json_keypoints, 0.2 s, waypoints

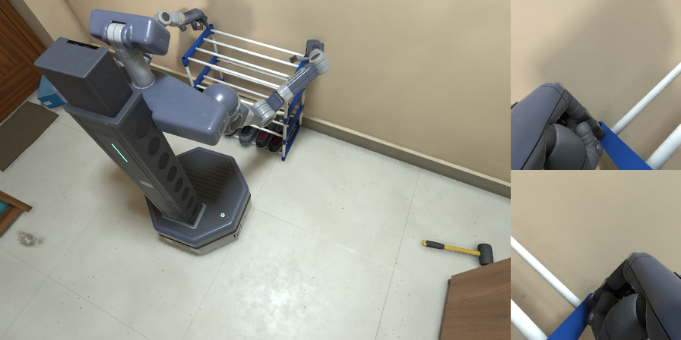R 680 -346 609, 43 22 -88, 85 24 47, 0, tips 22 44 81, 16 54 126, 6 43 75, -10 40 66, -23 38 60. L 728 205 608, 37 -29 -88, -78 41 -47, 0, tips 21 -44 81, 16 -54 126, 6 -44 74, -10 -40 66, -22 -39 60. Base. Camera -450 -564 1586, 43 21 -88, 35 -93 -5
{"right": {"points": [628.9, -371.6, 714.5, 671.6, -348.0, 604.4, 688.6, -343.1, 613.8], "thumb": [21.5, 44.2, 80.7], "index": [16.2, 53.6, 126.1], "middle": [6.0, 43.2, 74.6], "ring": [-10.0, 40.3, 66.1], "little": [-22.6, 38.4, 60.1]}, "left": {"points": [683.7, 240.0, 714.0, 720.6, 208.8, 603.8, 736.2, 200.6, 613.1], "thumb": [20.6, -44.0, 80.6], "index": [16.2, -54.1, 126.3], "middle": [6.3, -43.8, 74.4], "ring": [-9.8, -40.5, 66.3], "little": [-22.4, -39.0, 59.8]}, "base": [0.0, 0.0, 0.000]}

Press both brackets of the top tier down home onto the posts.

{"right": {"points": [631.4, -369.4, 695.7, 670.8, -345.8, 584.4, 688.0, -340.8, 593.3], "thumb": [22.2, 44.3, 81.0], "index": [16.8, 47.4, 124.3], "ring": [-10.1, 40.2, 66.0], "little": [-22.5, 38.3, 60.6]}, "left": {"points": [685.4, 238.5, 692.3, 718.9, 208.4, 580.7, 734.8, 200.0, 589.5], "thumb": [20.6, -44.2, 80.7], "index": [17.5, -44.8, 123.0], "middle": [6.6, -43.3, 74.0], "ring": [-9.7, -40.4, 66.6], "little": [-22.4, -38.1, 60.5]}}
